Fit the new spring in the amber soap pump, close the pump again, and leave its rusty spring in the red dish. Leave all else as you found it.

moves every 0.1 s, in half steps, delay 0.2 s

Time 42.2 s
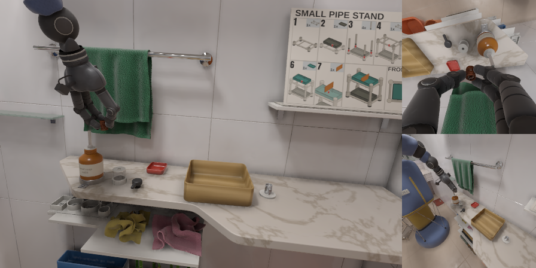C514 R431538410514591539405502531013t500483676i515519677m485517678e436418277

R558534525496454499500e534542514
R556536528497454501500
R556536531497454501500
R554540534499452502500
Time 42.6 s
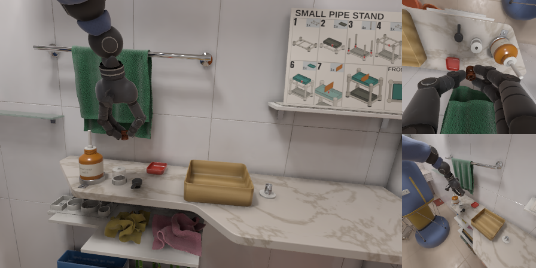C514 R445545415500593537400501498013t500483676i515519677m485517678e444427278

R553542539502454501500
R551542539503456502500e523538552
R549544545504456501500
R544544552506460502500
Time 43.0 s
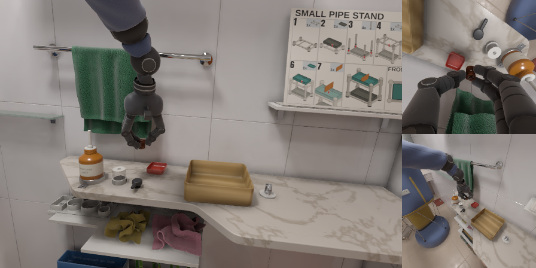C514 R456555422486593535407499464013t500483676i515519677m485517678e451436286

R535546558506466502500
R524538557504474501500
R506526548503484499500
R496510531503494499500
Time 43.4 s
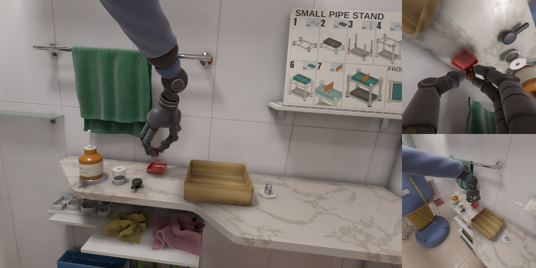C514 R465565433474591532421499439013t500483676i515519677m485517678e455445300

R494502513
hold
R497498501501500498500
hold
